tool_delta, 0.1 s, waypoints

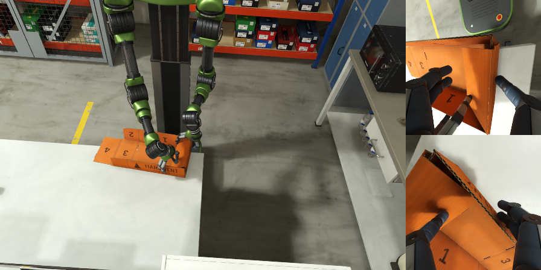R -109 1466 977, 6 100 5, -70 8 -71, 89, tips 0 -55 145, 12 51 147, -12 51 147. L -26 1437 1094, -39 92 7, 87 40 -29, 78, tips 0 49 145, 12 -46 147, -12 -46 147. Base. Camera 2354, 4 77 63, 100 -5 0

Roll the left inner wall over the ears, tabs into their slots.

R500500501498500501499t500501501i500500499m500499501 L523495497494518543508t500503500i500496500m500495500 B500500500
